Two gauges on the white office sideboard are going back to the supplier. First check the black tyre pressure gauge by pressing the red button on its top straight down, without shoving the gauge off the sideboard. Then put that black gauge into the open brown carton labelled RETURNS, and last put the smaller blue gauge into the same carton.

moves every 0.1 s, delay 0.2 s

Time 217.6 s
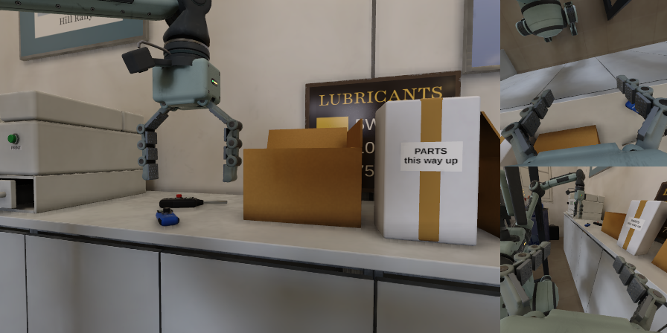C502 R599503258422507562562509578116e630580199 L479506337500600500404500529116e417471285

hold
R500497500 L500497500
R500491500e500491500 L500491500e500491500
R500483500e500483500 L500483500e500482500
R500477500e501477500 L500477500e500478500
R500475500e502476499 L500475500e501479500
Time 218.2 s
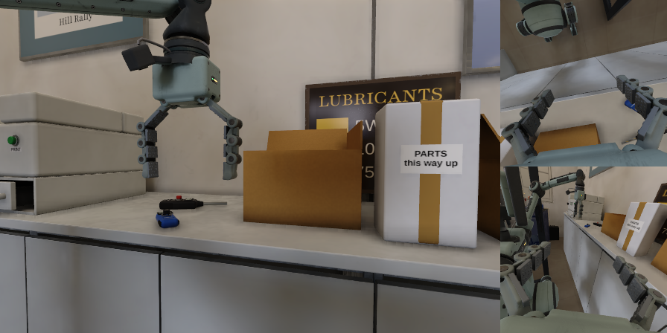C502 R599503258422507562562509578116e631580199 L479505337500600500404500529116e417472285

R500476500e501477499 L500477500e501479500
R500480500e500480500 L500480500e500479500
R500482500e499482501 L500481500e499480500
R500486500e497486501 L500485500e498481500
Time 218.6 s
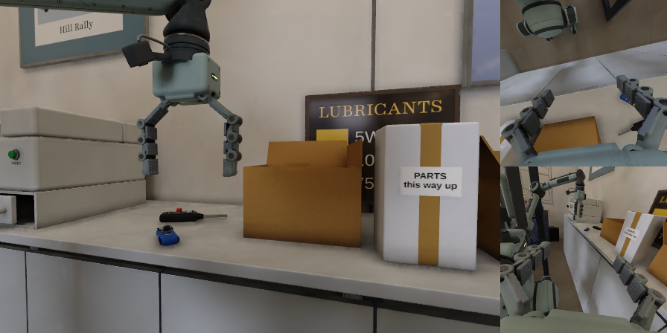C502 R599501258422507562562509578116e631579198 L479504337500600500404500529116e418472285

R500493500e497492501 L500493500e498488500
hold
hold
R500499500
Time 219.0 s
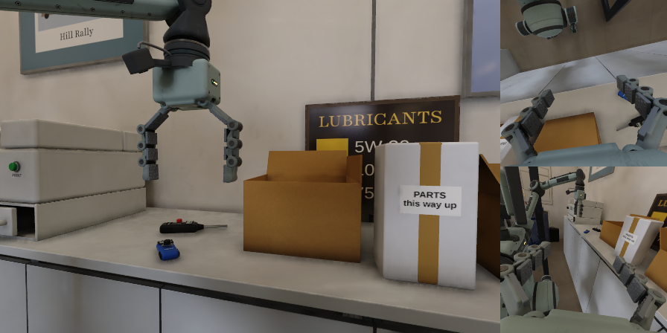C502 R599504259422507562562509578116e630580199 L479506337500600500404500529116e417471285

hold
L500500500500500500460
L499503503498503501460e500505509
L497508506495507502460e500511519
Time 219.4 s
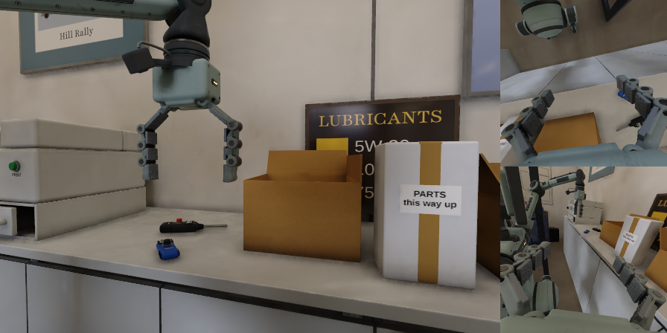C502 R599503258422507562562509578116e630580199 L479506337500600500404500529116e417471285

L495512510493511503500e503516525
L494514512491514504460e506518527
L493516512490515505460
L493516513491515505460e515505515
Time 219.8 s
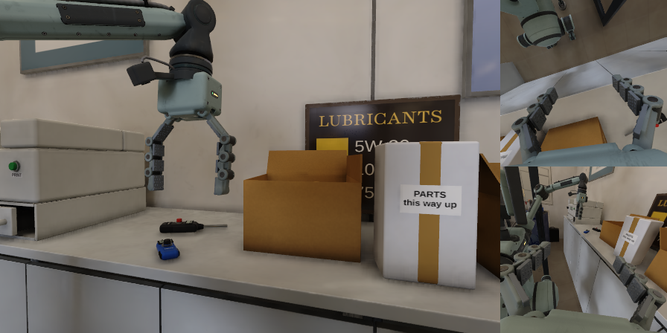C502 R599503258422507562562509578116e630580199 L477510340496600492409500541098e418475292

L493515513492515506460e521496506
L494515513492515507460e526491502
L493515515493515506460e527491501
L492515516494516506460e525495503
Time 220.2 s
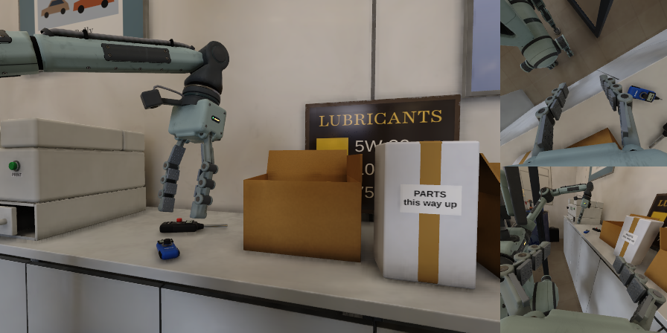C502 R599503258422507562562509578116e630580199 L475516345486597481419500559065e424478299

L492514517495517506461e522499505
L492514518496517506500e519502508
L492514519497517506500e514505509
L491514521498518505500
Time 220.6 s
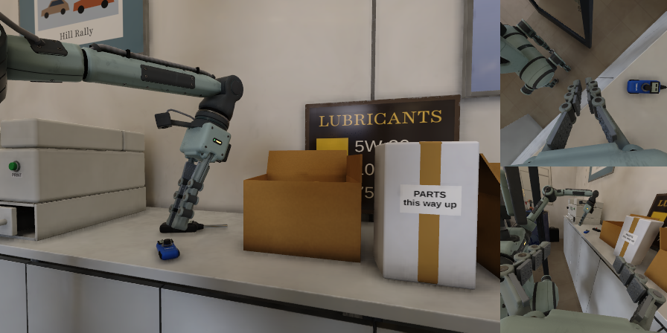C502 R599503258422507562562509578116e630580199 L471523352472593476436500577010e435476301

L491512523499518504500e502512513
L491510523499518503500e500513512
L491509525500518503500
L491507527500519502500
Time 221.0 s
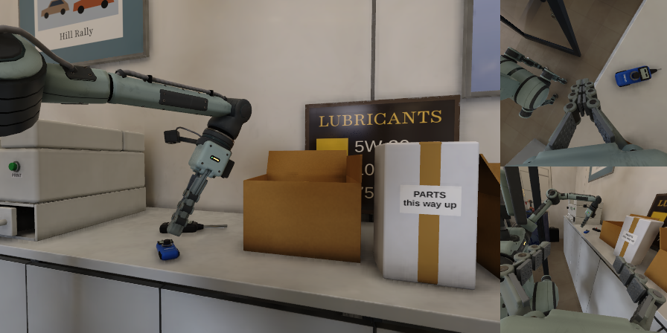C502 R599504258422507562562509578116e630580199 L467529362458589483462500592000e440480306

L491505528500519502500
L490504529500518503500
L490502531501518504500
L491500532501518504500
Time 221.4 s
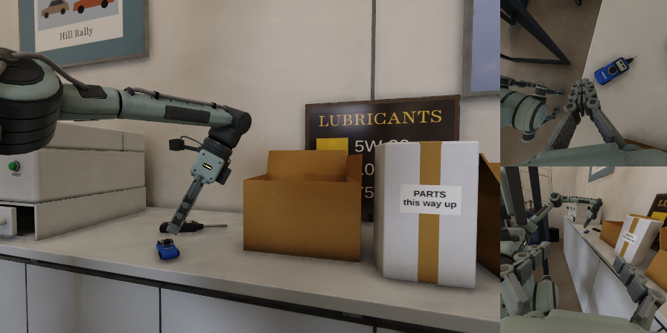C502 R599503258422507562562509578116e630580199 L463532375452588495489500599000e441484310

L491498532501518505500
L491496533501518505500
L491495535502518505500e501512509
L492495536502518505500e499514510
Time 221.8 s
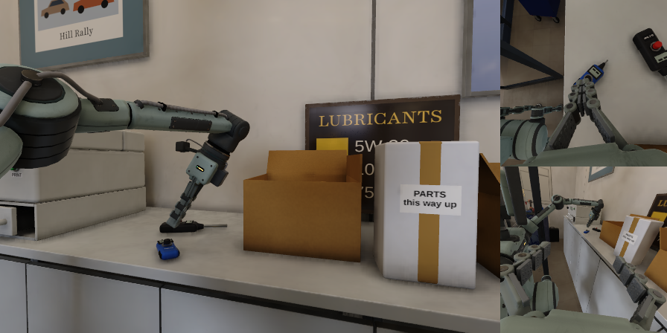C502 R599503258422507562562509578116e630580199 L459532389447584509516500599000e443487313

L491496536502518505500e499511508
L491495536503518505500e498510507
L491495537504518505500e496512507
L491495538504518504500e496513509
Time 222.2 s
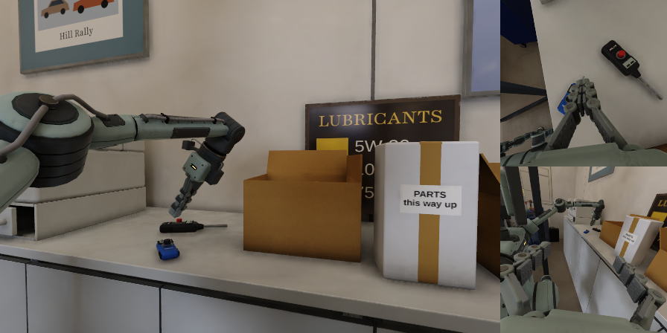C502 R599503258422507562562509578116e630580199 L455530404445580525542500591000e444493317

L492497539503518504500
L492499538504518504500
L494504534504516503500
L494509528503513503500
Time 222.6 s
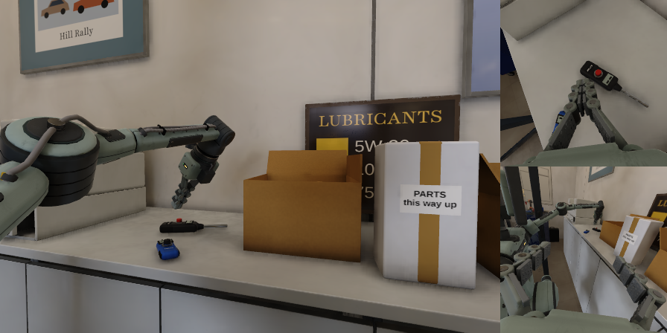C502 R599503258422507562562509578116e630580199 L451528421449575542564500576000e444499320

L497513518502509502500
L499514509502505500500
L500509503
hold
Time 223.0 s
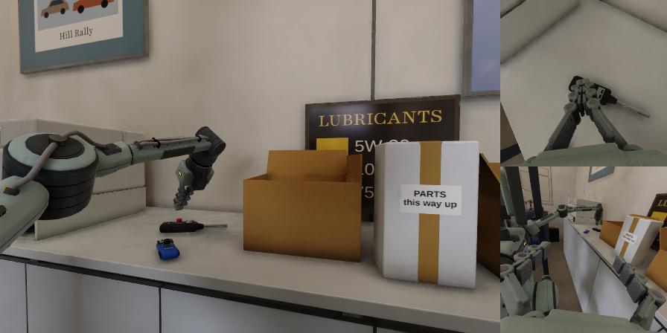C502 R599503258422507562562509578116e630580199 L449533431454572553576501565000e442503322

hold
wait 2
L500502501
L501504501
L501506502
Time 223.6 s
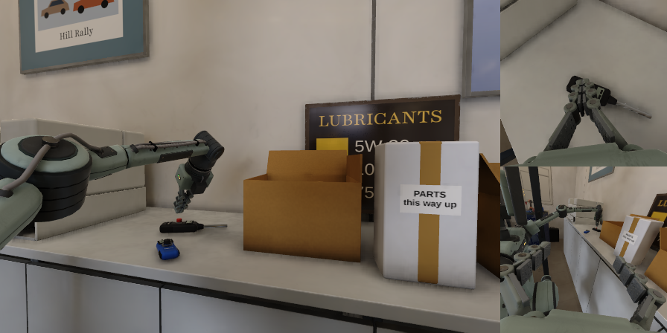C502 R599503258422507562562509578116e630580199 L449534431455571554577500564000e440504323

L501506502
L500505501
L500505500
L500505500
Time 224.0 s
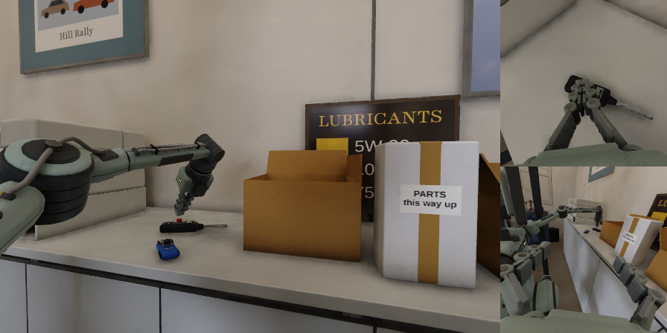C502 R599503258422507562562509578116e630580199 L449536432455572554577500564000e440505323

L500506500
L500506500
L500505500
L500506500
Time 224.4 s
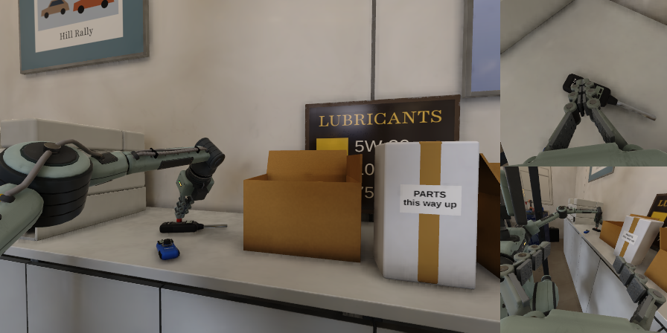C502 R599503258422507562562509578116e630580199 L449539432455571554577500564000e439505323

L500507500e497506502
L500508500
L500501501500500500500
L500501501499500500500
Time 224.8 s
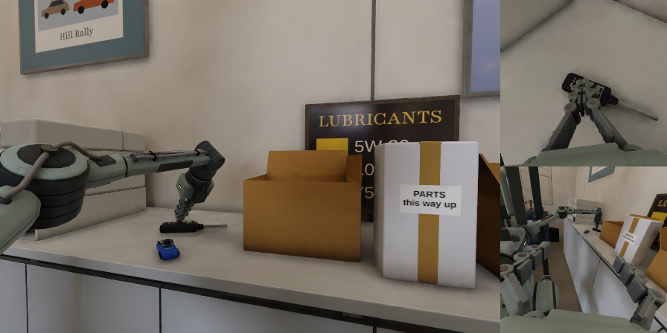C502 R599503258422507562562509578116e630580199 L449540432455571555577499564000e438506324

hold
hold
hold
hold
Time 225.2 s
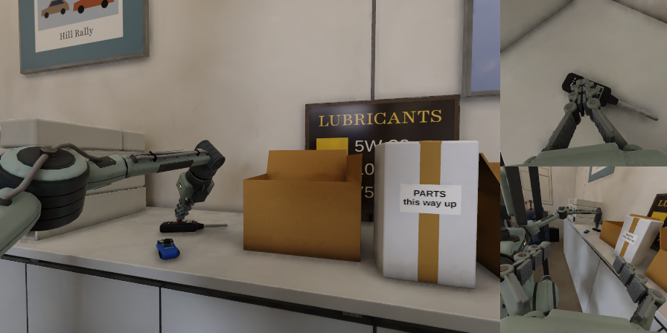C502 R599503258422507562562509578116e630580199 L449539432455571554577500564000e438507324

L500493500499500500500
L500485500499499500540
L500487498499496499540
L502493496499493499540
L502498495499491500540
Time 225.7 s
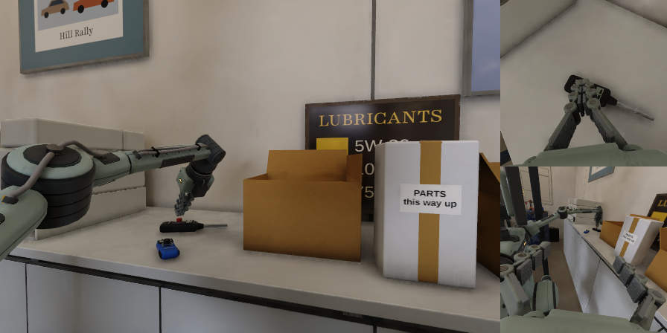C502 R599503258422507562562509578116e630580199 L449535432454572553576500565000e440506324

L503500495500491500540
L502502495500491499540
L501503495499492499540
L502503497499495500540
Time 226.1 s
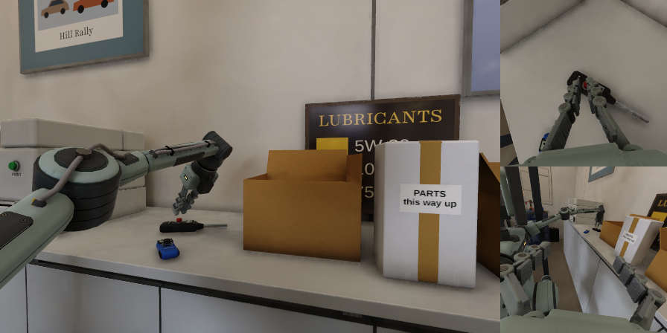C502 R599503258422507562562509578116e630580199 L450535430449573546567500574019e448507325

L501501499500498500540
L500500500500500500540
L499500500500500500540
L500500500500500500531
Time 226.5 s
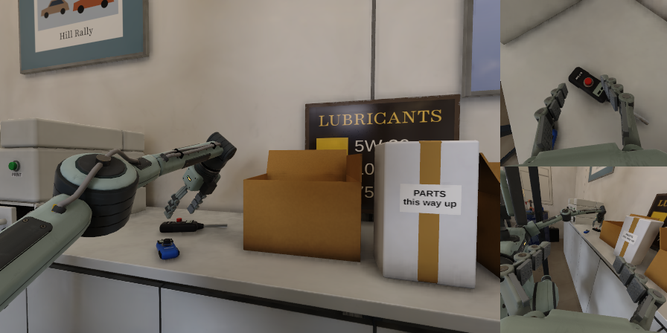C502 R599503258422507562562509578116e630580199 L451536429447573542562500578075e453509326

hold
hold
hold
L496508504500499500500
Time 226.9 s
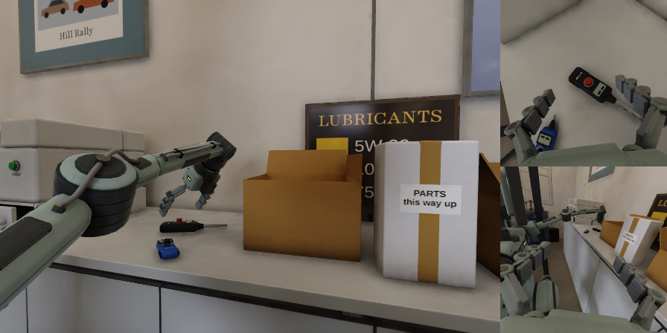C502 R599503258422507562562509578116e630580199 L451536429447574542562500578113e453509326

L493517508501498500500
L492523510501498500500
L492521508500499500487
L494515505
